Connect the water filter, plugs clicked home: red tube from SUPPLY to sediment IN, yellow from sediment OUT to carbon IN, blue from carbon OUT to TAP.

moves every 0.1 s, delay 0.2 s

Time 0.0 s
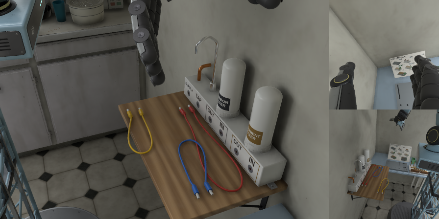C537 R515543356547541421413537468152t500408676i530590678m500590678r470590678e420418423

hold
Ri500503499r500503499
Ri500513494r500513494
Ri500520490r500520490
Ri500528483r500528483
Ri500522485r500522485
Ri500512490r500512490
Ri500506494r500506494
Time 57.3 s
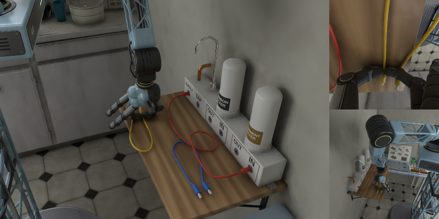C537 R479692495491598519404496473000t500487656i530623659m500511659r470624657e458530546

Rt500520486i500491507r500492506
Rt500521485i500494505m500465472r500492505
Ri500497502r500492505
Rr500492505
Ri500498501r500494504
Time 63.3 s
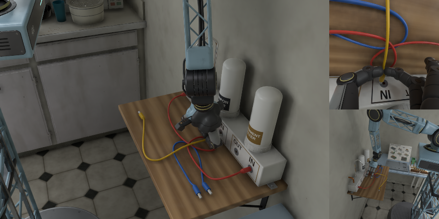C537 R536685458515596522458486590000t500486659i530610668m500509661r470609669e507511483

Rt500504498i500501499m500494497r500501499
R501499500i500504497r500505497
Ri500507495r500507496
Ri500507495m500493496r500507496
Rt500505497m500492496r500504497
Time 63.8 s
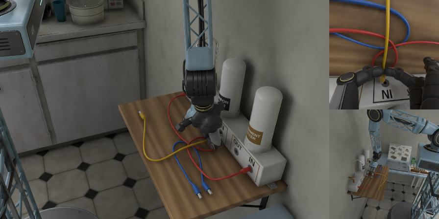C537 R536685458516596522458487590000t500486659i530610668m500509661r470610668e507511483

Rr500503498
Rt500506497m500491495r500503497
Rt500506496m500490494r500501499
Rt500507496m500489494r500501499
hold
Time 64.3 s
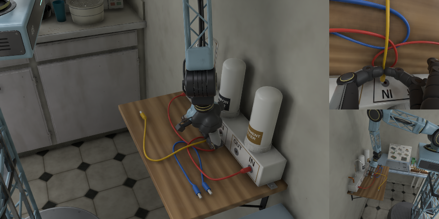C537 R536685458516596522458487590000t500487659i530615664m500509661r470617664e507511483

R503500501i500499501m500488493
R506500502t500508495m500487492
R508500503i500498501
R510499504t500509495m500486492r500503498
R513499505t500507496m500489494
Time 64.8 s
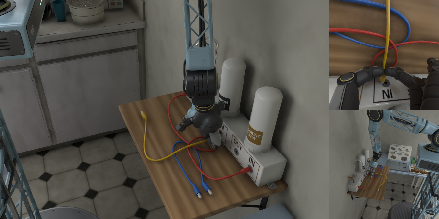C537 R537686458516596522458487590000t500487659i530615665m500509661r470616665e507511482

R515499506t500504497i500501500m500493496
R517499507t500504498i500503498r500502498
R519499508i500503498r500502498e500500500
R516498507e499499501
Rt500508495m500487493r500498501e499499502
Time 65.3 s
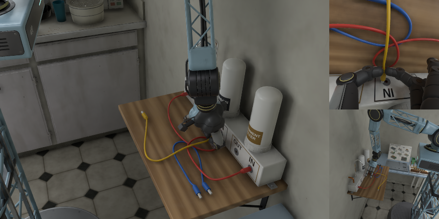C537 R539685458516596522458487590005t500485659i530615665m500513662r470618663e507511481

R502498502
R500499501t500509495i500499501m500485493r500497503
R497500499i500498501m500484492r500497502
R492501498t500510494i500497502r500496503
R489501496i500496503m500483490r500498501
